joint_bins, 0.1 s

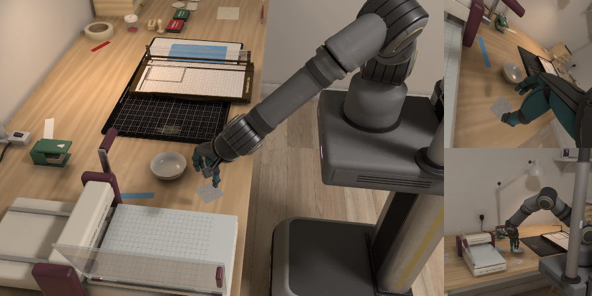R joints -75 43 -39 105 -17 40 105, 441 207 91, 1 2 -100, 68 -73 -1, 52, tips 13 7 104, 18 71 106, 4 72 105. Torso joints 536. Camera 326 838 770, 9 -73 -68, -99 -13 0

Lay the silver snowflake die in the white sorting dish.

129 133 128 128 129 125 131 167 128 128 128 128 128 128 128 128 128 128
